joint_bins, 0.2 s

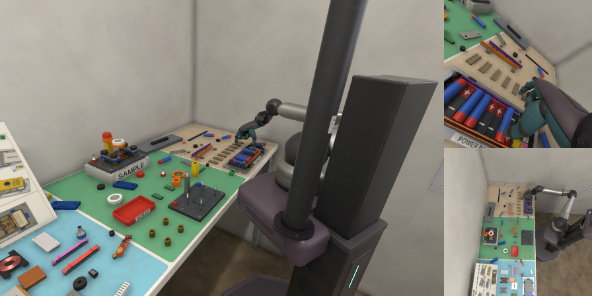R joints 85 87 92 108 -82 55 -8, 506 -144 52, 0 0 -100, 87 49 0, 53, tips 15 -1 124, 15 92 125, 6 43 69, -10 40 59, -22 40 53. Torso joints 619. Base. Camera -301 518 487, 77 -50 -41, -52 -85 6

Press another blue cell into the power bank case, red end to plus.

122 128 125 124 126 125 131 138 128 128 128 128 128 128 128 129 131 128 128 130 129 126 131 128 128 128 128
